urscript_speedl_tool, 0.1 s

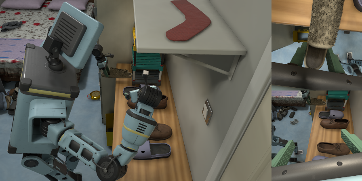R 48 706 831, -17 58 80, 95 -12 28, 110. L -164 1086 1486, 34 94 -4, -9 -1 -100, 44. Base. Camera 1152, 3 64 77, 100 -5 0

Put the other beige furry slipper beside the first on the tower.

speedl(in_tool([0.000, 0.000, 0.000, 0.00, 0.00, 0.00]), a=5) # right
rq_move(0) # right
speedl(in_tool([0.165, -0.066, 0.072, 0.02, -0.04, -0.12]), a=5) # left
rq_move(172) # left
set_base([0.000, 0.000, 0.00])
